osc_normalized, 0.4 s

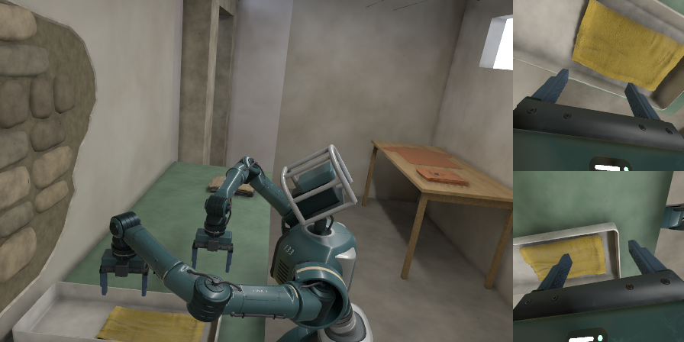R 361 55 187, 2 5 -100, -100 -9 -3, 96. L 577 221 185, 3 -3 -100, -98 -18 -3, 96. Base. Camera 217 1096 866, 3 -95 -31, -99 -6 10

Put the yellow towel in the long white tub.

[-0.058, -0.457, 0.139, -0.048, 0.022, 0.121, -1.00, -0.390, 0.159, 0.136, 0.044, 0.030, 0.239, -0.99, 0.000, 0.000, 0.000]
